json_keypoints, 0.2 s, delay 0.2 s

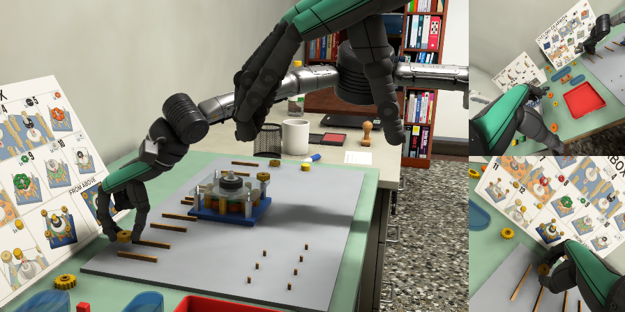R 750 -21 37, 0 0 -100, 100 -3 0, 19, tips 14 30 124, 23 64 126, 6 62 125, -10 40 61, -21 40 55. L 424 293 307, 0 0 -100, -100 0 0, 96, tips 15 12 123, 21 -106 124, 4 -106 125, -13 -107 122, -28 -104 102. Base. Camera 401 732 408, 21 -94 -28, -98 -22 1
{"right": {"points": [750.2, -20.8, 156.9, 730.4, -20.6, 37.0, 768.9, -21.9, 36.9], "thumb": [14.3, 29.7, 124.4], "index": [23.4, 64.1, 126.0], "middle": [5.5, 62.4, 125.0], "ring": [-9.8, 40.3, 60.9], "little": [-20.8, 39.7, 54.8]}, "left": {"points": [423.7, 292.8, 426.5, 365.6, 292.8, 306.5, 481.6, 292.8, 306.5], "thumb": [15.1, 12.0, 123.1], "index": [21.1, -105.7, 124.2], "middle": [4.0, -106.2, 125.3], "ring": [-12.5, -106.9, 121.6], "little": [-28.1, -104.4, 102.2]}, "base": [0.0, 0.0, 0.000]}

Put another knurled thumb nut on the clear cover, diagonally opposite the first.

{"right": {"points": [718.1, -87.6, 197.4, 706.8, -86.8, 77.4, 730.4, -86.2, 77.5], "thumb": [16.7, 47.3, 119.5], "index": [22.4, 53.1, 123.0], "middle": [5.4, 54.9, 122.1], "ring": [-9.8, 41.3, 57.3], "little": [-21.1, 40.8, 52.3]}, "left": {"points": [422.9, 292.4, 427.0, 365.0, 292.4, 306.9, 481.0, 292.4, 307.0]}}
